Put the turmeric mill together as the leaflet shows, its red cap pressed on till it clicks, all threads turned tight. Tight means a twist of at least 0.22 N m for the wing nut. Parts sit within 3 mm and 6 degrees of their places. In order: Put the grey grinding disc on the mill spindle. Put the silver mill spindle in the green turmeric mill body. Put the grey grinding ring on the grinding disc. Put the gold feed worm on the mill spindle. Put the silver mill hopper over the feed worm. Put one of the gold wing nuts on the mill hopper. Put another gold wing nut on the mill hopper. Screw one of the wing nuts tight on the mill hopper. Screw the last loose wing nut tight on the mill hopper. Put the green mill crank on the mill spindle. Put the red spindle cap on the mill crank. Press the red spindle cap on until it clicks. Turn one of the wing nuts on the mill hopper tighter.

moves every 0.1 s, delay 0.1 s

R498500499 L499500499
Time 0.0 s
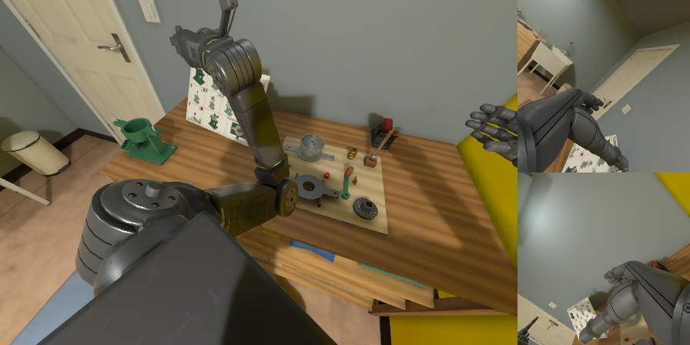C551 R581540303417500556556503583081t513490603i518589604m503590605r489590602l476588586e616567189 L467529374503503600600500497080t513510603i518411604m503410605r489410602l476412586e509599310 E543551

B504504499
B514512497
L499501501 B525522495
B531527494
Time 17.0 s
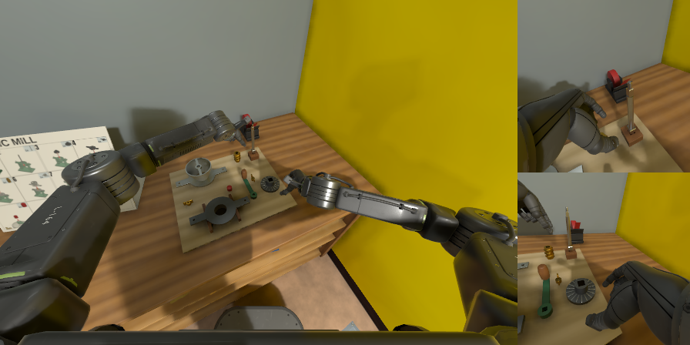C549 R523625343451585518535500594034t513507605i513571605m505537562r492534556l482533550e606584281 L483617393542589517540499408022t513485604i513437605m505463562r492466556l482467550e426571305 E500549

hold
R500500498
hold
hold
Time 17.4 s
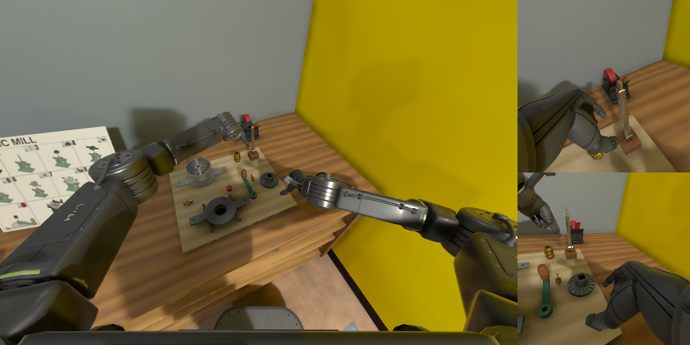C549 R523625343451585518535500594034t513507605i513571605m505537562r492534556l482533550e606584281 L486620398540590517541500409022t513485604i513437605m505463562r492466556l482467550e433572306 E500549

R499500511 L501499498500498499500
R498500523 L501498498501497499500
R496500535
R496499540501501501500e481497520
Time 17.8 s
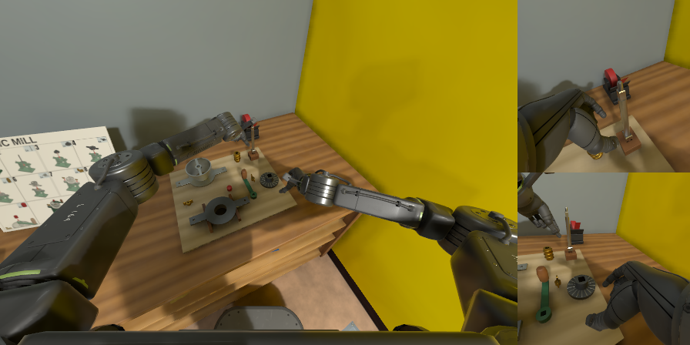C549 R522625347451585518535500594034t513507605i513571605m505537562r492534556l482533550e604585283 L486620398540590519542500409022t513485604i513437605m505463562r492466556l482467550e433572307 E500549

R496499538
R497499531
R499499519 L501499498
hold
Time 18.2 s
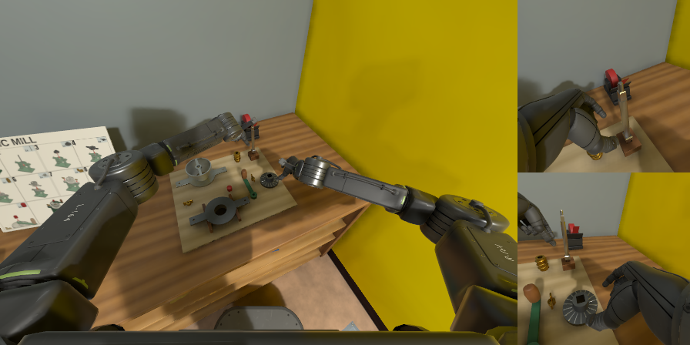C549 R520625360450585518535500594034t513507605i513571605m505537562r492534556l482533550e598584288 L486620398540590519543500410022t513485604i513437605m505463562r492466556l482467550e433572306 E500549

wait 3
R500500499
hold
hold
L500499497
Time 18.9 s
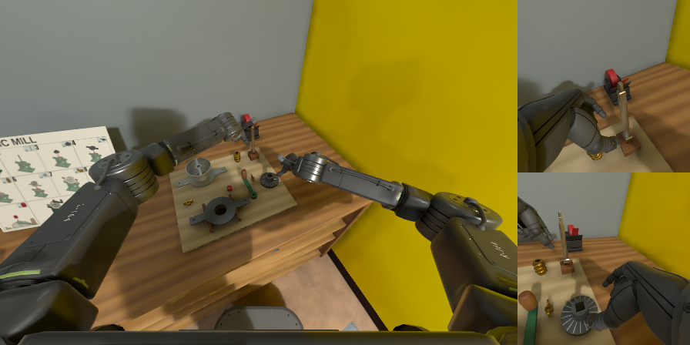C549 R520625363450585519535500594034t513507605i513571605m505537562r492534556l482533550e597584289 L486620398540590519543500410022t513485604i513437605m505463562r492466556l482467550e433572306 E500549

hold
hold
hold
R494511501 L506512500
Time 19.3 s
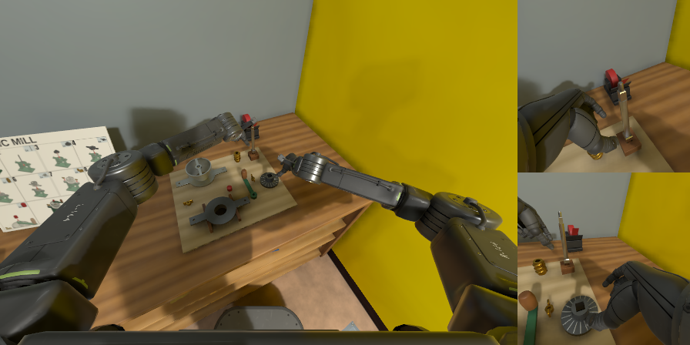C549 R520625363450585519535500594034t513507605i513571605m505537562r492534556l482533550e597584290 L486620398540590519543500410022t513485604i513437605m505463562r492466556l482467550e433572306 E500549

R488523503500499500500 L512524503499500501500
R484529505 L515530504
R486528505 L513528504
R487524504 L512525502
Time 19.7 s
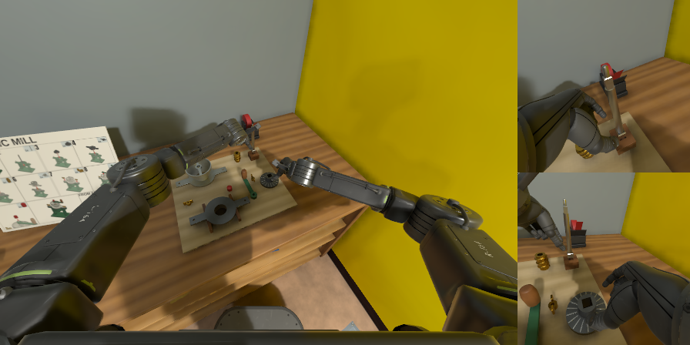C549 R516633364450585518535500594034t513507605i513571605m505537562r492534556l482533550e593587290 L489628399539590518543499410022t513485604i513437605m505463562r492466556l482467550e439575306 E500549

R488520502e482508506 L510521501
R492514501 L508515500
R496508501 L504508499
L502503498
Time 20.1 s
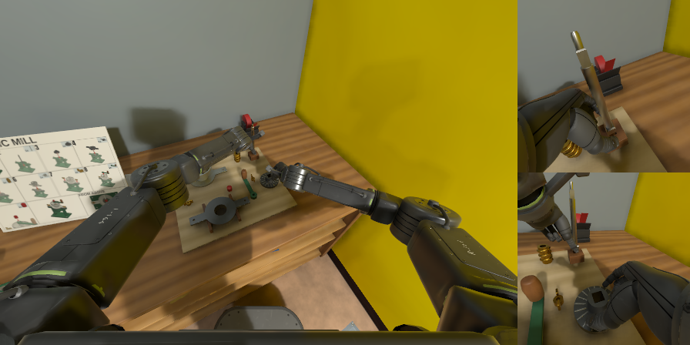C549 R512640366450585518534500594034t513507605i513571605m505537562r492534556l482533550e588591292 L493635401539590518543499410022t513485604i513437605m505463562r492466556l482467550e448578306 E500549

hold
hold
Rt500503500i500498500 Lt500497500i500502500
Rt500505500i500495500 Lt500495500i500504500
Li500504500
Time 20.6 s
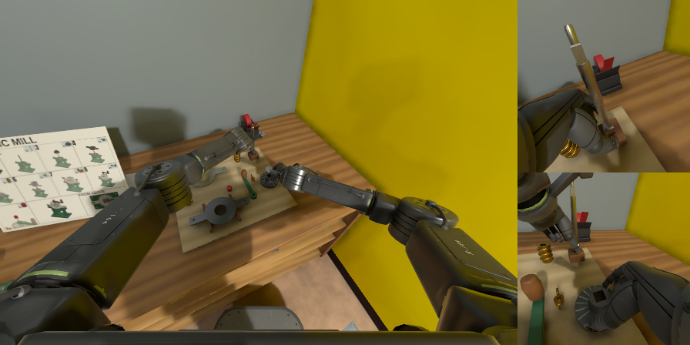C549 R512640366450585518535500594034t513507605i513571605m505537562r492534556l482533550e587591292 L493636401539590518543500410022t513484604i513437605m505463562r492466556l482467550e450578306 E500549

Rt500505500i500495500 Lt500496500i500504500
Rt500504500i500495500 Lt500496500i500504500
Rt500504500i500495500 Li500504500
Rt500504500i500495500 Lt500496500i500504500
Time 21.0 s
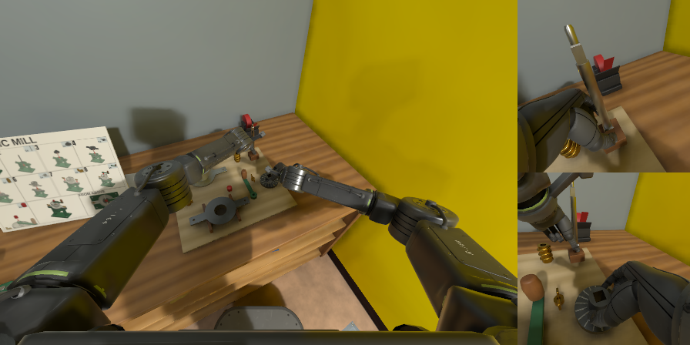C549 R512640366450585518535500594025t513513605i513565605m505537562r492534556l482533550e587591292 L493636401539590518543500410014t513479604i513441605m505463562r492466556l482467550e450578306 E500549

Rt500504500i500495500 Lt500496500i500504500
Rt500504500i500495500 Li500504500
Rt500499500i500497500 Lt500496500i500504500
Rt500508498i501492498m500500499r500500499l500500499 Lt499496500i500504500
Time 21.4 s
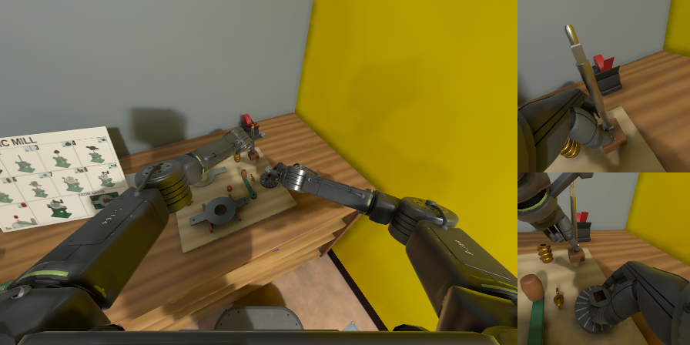C549 R512640366450585518535500594019t513516605i513560606m505537562r492534556l482533550e587591292 L493636401539590518543500410008t513475604i513446605m505463562r492466556l482467550e450578306 E500549

Rt501516496i502484495m500500497r500500497l500500498 Lt499501500i500505500
Rt502524493i503478492 Lt500496499i500504499
Rt502522494i503479493m500500497l501500498 Lt501487496i502512496m500500498r500500498l500500498
Rt502523494i503479493m500500497r500500498l501500498 Lt502478492i503518492m500500497l501500498
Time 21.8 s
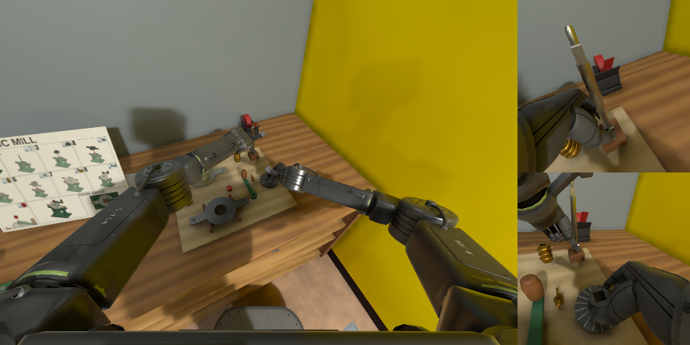C549 R512640366450585518535500594017t513518604i513558605m505537560r492534553l482533548e587591292 L493636401539590518543500410006t512475605i513449606m505463562r492466556l482467550e450578306 E500549

Rr500500498 Lt503477491i504519491r500500497
Rm500500497r500500498l500500498 Lt503477491i504520491m500500497l501499498
Lr500500498l501500498
Rm500500498r500500498l500500498 Lm500500497r500500498
Rm500500498r500500498 Lr500500498l500500498
hold
